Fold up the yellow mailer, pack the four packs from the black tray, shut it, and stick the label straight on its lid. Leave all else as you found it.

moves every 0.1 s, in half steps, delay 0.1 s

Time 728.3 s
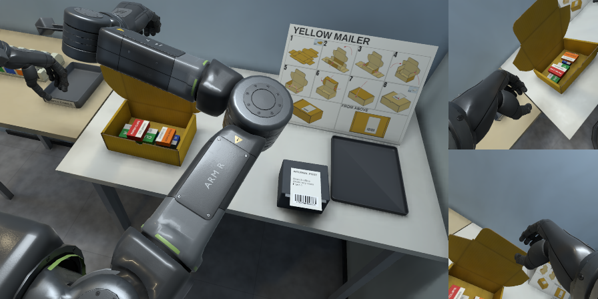C551 R457592409512587549518450585030t515524624i521569626m504569625r488570622l473572609e518578334 L397625405513599494446502416027t515473624i521432625m504431625r488431622l472429609e317617352

R506508516499494498500 L522442599490468481500t500494499i500504499m500502500
R506510516499494498500 L523444597492468483500t500499500i500501500m499500500l500501500
R506508516500496498500 L522448592492470483500t500496499i500503500m500502500r500501500l500501500
R507506512500498498500 L518456575493474486500t500504501i500499501
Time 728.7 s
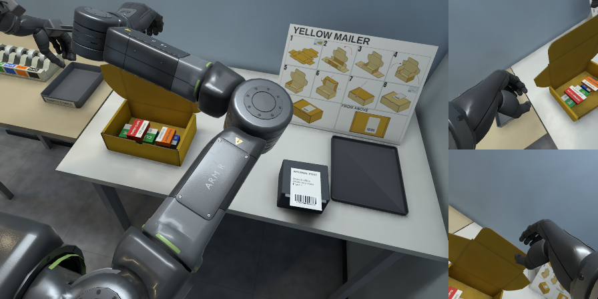C551 R457594413512587548514450586030t515524624i521569626m504569625r488570622l473572609e519579334 L401614424526596491465501406022t515470624i521434625m504432625r488432622l472430609e329613362

R504502509 L511468552496482491500i500499500m500501500
R501500502500498500500 L506480526499490496500
L502490509t500501500
hold
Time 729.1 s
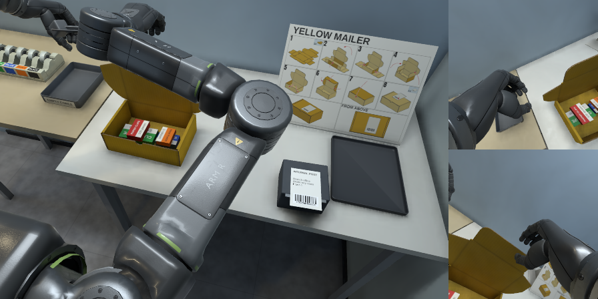C551 R458595415512587548513450586030t515524624i521569626m504569625r488570622l473572609e518580334 L403609433533594491475499403025t515473624i521433625m504433625r488433622l472430609e337609367

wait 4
L503496497
hold
hold
R506512510i500499500r500497500l500498500
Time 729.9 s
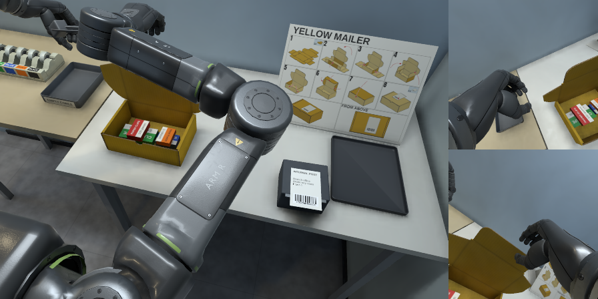C551 R458595415512587548513450586030t515524624i521569626m504569625r488570622l473572609e519580334 L404609434533594491475500403025t515473624i521433625m504433625r488433622l472430609e338609367

R510526519t500505499i500496499m500499499r500494500l499495500e500510502
R510538525t500501500i500497500m500498500r500498500l499498500
R509538523t500503500i500495500m500495500r500495500l500495500
R508536518t500502501r500496500l500495500
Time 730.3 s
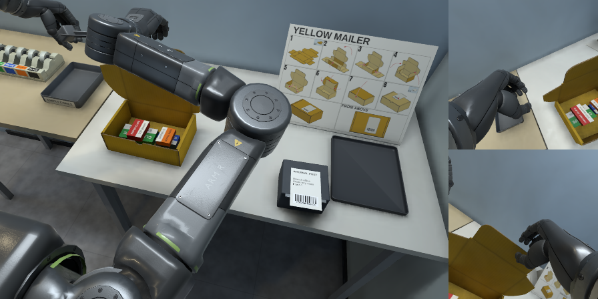C551 R459600418512587548513450586025t515527624i521566625m504568625r488566622l472568609e519582334 L404609434533594491475500403025t515473624i521433625m504433625r488433622l472430609e338609367

R506530516i500495500m500495500
R506518508t500504500i500497500m500496500l500498500
R503506503t500501500i500499500m499500500
Rt500506499i500497499m500499500
